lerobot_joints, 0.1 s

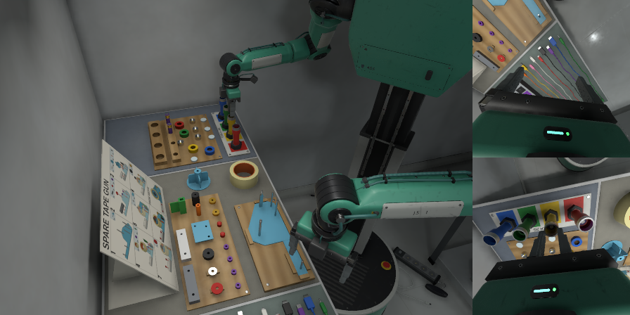R joints -45 16 48 117 41 -90 9, 120 -575 132, -1 0 -100, 64 77 0, 26. L joints 72 15 -87 73 74 -83 59, 651 31 253, 0 0 -100, 0 100 0, 110. Torso joints 930. Base. Camera 1105 118 929, -62 -42 -66, -57 82 1
{"right_j1.pos": -45.5, "right_j2.pos": 15.9, "right_j3.pos": 47.6, "right_j4.pos": 116.5, "right_j5.pos": 41.1, "right_j6.pos": -90.1, "right_j7.pos": 8.9, "right_grip.pos": 23, "left_j1.pos": 72.0, "left_j2.pos": 15.2, "left_j3.pos": -87.5, "left_j4.pos": 73.4, "left_j5.pos": 73.9, "left_j6.pos": -83.0, "left_j7.pos": 58.8, "left_grip.pos": 100, "t1.pos": 929.9, "forward.pos": 0.0, "left.pos": 0.0, "turn_left.pos": 0.0}

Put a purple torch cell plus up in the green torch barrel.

{"right_j1.pos": -43.9, "right_j2.pos": 19.3, "right_j3.pos": 49.7, "right_j4.pos": 115.9, "right_j5.pos": 43.3, "right_j6.pos": -93.7, "right_j7.pos": 9.5, "right_grip.pos": 27, "left_j1.pos": 72.0, "left_j2.pos": 15.1, "left_j3.pos": -87.5, "left_j4.pos": 73.1, "left_j5.pos": 73.9, "left_j6.pos": -83.0, "left_j7.pos": 58.7, "left_grip.pos": 100, "t1.pos": 929.8, "forward.pos": 0.0, "left.pos": 0.0, "turn_left.pos": 0.0}
